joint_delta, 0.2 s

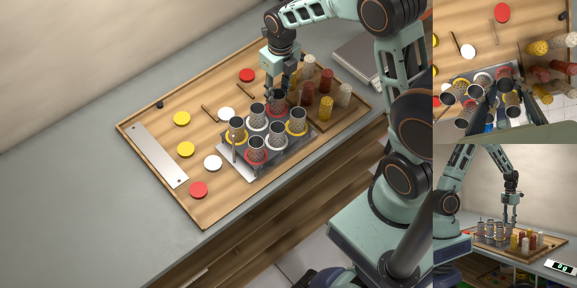R joints 6 24 4 111 -2 46 0, 477 -23 132, -1 0 -100, -2 -100 0, 42. Torso joints 402. Base. Camera -191 656 1286, 46 -32 -83, -62 -78 -5

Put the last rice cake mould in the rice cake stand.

R499505500502499492500490 B500500500
